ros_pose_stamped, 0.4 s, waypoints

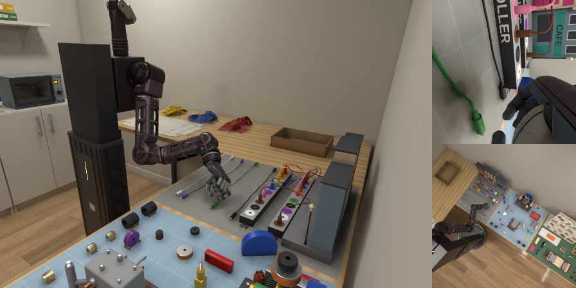R -39 -594 34, -67 -10 -74, 14 -99 0, 8, tips 15 25 91, 15 54 92, 6 36 62, -8 34 55, -18 32 50. Base. Camera -612 -1045 490, 74 58 -35, 63 -78 3
pose: {position: {x: -0.0385, y: -0.5941, z: 0.0335}, orientation: {x: 0.929, y: 0.067, z: -0.363, w: 0.027}}
gripper: {position: 0.0076}
thumb: {thumb_x: 0.0150, thumb_y: 0.0249, thumb_z: 0.0905}
index: {index_x: 0.0146, index_y: 0.0540, index_z: 0.0915}
middle: {middle_x: 0.0055, middle_y: 0.0362, middle_z: 0.0624}
ring: {ring_x: -0.0083, ring_y: 0.0339, ring_z: 0.0551}
little: {little_x: -0.0176, little_y: 0.0324, little_z: 0.0496}
base: {forward: 0.0000, left: 0.0000, turn_left: 0.000}

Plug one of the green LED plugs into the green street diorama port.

pose: {position: {x: -0.0338, y: -0.5923, z: 0.0335}, orientation: {x: 0.928, y: 0.062, z: -0.366, w: 0.028}}
thumb: {thumb_x: 0.0149, thumb_y: 0.0249, thumb_z: 0.0905}
index: {index_x: 0.0142, index_y: 0.0539, index_z: 0.0914}
middle: {middle_x: 0.0055, middle_y: 0.0363, middle_z: 0.0626}
ring: {ring_x: -0.0083, ring_y: 0.0344, ring_z: 0.0549}
little: {little_x: -0.0173, little_y: 0.0324, little_z: 0.0496}
base: {forward: -0.0001, left: 0.0000, turn_left: 0.000}
